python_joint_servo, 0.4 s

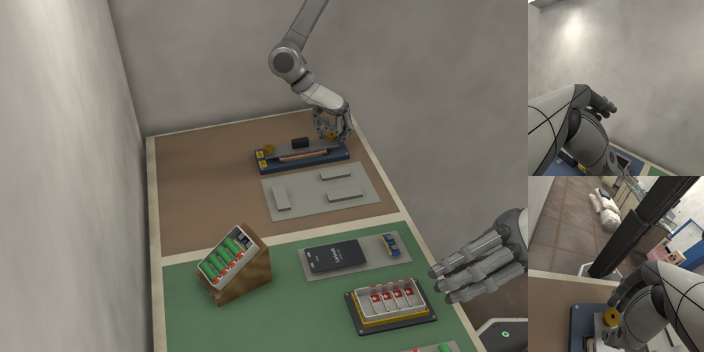R joints -19 86 -38 77 -52 67 22, 185 -598 52, 1 0 -100, -45 90 0, 31, tips 14 24 134, 25 70 135, 6 71 135, -11 44 71. L joints 18 25 -38 126 -15 -59 90, 611 68 340, 53 -61 -59, -85 -35 -40, 104, tips 9 10 133, 25 -112 135, 7 -113 135, -11 -113 131. Torso joints 916. Base. Camera 1149 425 944, -48 -66 -58, -76 64 -10
right.servo_j([-0.334, 1.502, -0.664, 1.348, -0.907, 1.165, 0.382])
right.gripper.move(0.031)
right.move_thumb(0.014, 0.024, 0.134)
right.move_index(0.025, 0.070, 0.135)
right.move_middle(0.006, 0.071, 0.135)
right.move_ring(-0.011, 0.044, 0.071)
left.servo_j([0.307, 0.436, -0.666, 2.203, -0.266, -1.025, 1.569])
left.gripper.move(0.104)
left.move_thumb(0.009, 0.010, 0.133)
left.move_index(0.025, -0.112, 0.135)
left.move_middle(0.007, -0.113, 0.135)
left.move_ring(-0.011, -0.113, 0.131)
torso.move(0.916)
base.move(0.000, 0.000, 0.000)

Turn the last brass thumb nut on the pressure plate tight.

right.servo_j([-0.160, 1.514, -0.764, 1.405, -1.241, 1.285, 0.201])
right.gripper.move(0.023)
right.move_index(0.025, 0.062, 0.136)
right.move_middle(0.006, 0.063, 0.135)
right.move_ring(-0.011, 0.043, 0.071)
left.servo_j([0.306, 0.436, -0.667, 2.204, -0.266, -1.026, 1.569])
